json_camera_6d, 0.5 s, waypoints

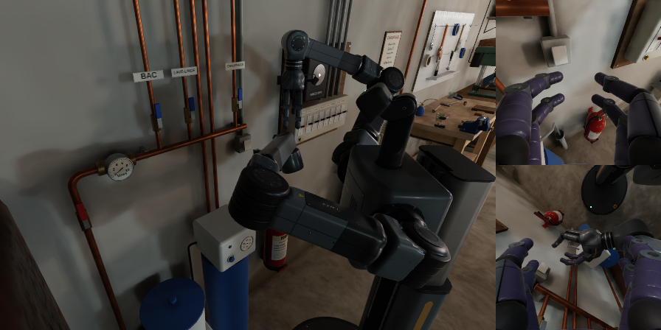R 163 -187 1047, 0 89 46, -6 46 -88, 151, tips 22 -87 176, 22 87 176, -22 87 176, -22 -87 176. L 82 -46 1210, -27 -12 96, 96 -13 25, 53, tips 22 36 176, 22 -36 177, -22 -35 176, -22 35 176. Camera 1722, 0 -88 -47
{"right": {"position": [0.163, -0.187, 1.047], "rotation": [0.998, 0.031, -0.055, -0.063, 0.464, -0.884], "gripper": 0.151, "thumb": [0.022, -0.087, 0.176], "index": [0.022, 0.087, 0.176], "middle": [-0.022, 0.087, 0.176], "ring": [-0.022, -0.087, 0.176]}, "left": {"position": [0.082, -0.046, 1.210], "rotation": [-0.090, -0.984, -0.153, 0.960, -0.126, 0.251], "gripper": 0.053, "thumb": [0.022, 0.036, 0.176], "index": [0.022, -0.036, 0.177], "middle": [-0.022, -0.035, 0.176], "ring": [-0.022, 0.035, 0.176]}}

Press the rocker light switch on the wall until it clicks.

{"right": {"position": [0.163, -0.186, 1.047], "rotation": [0.998, 0.030, -0.055, -0.063, 0.465, -0.883], "gripper": 0.151, "thumb": [0.022, -0.087, 0.176], "index": [0.022, 0.087, 0.176], "middle": [-0.022, 0.087, 0.176], "ring": [-0.022, -0.087, 0.176]}, "left": {"position": [0.092, -0.040, 1.200], "rotation": [-0.091, -0.984, -0.151, 0.960, -0.127, 0.251], "gripper": 0.051, "thumb": [0.022, 0.034, 0.176], "index": [0.022, -0.035, 0.176], "middle": [-0.022, -0.034, 0.176], "ring": [-0.022, 0.034, 0.176]}}
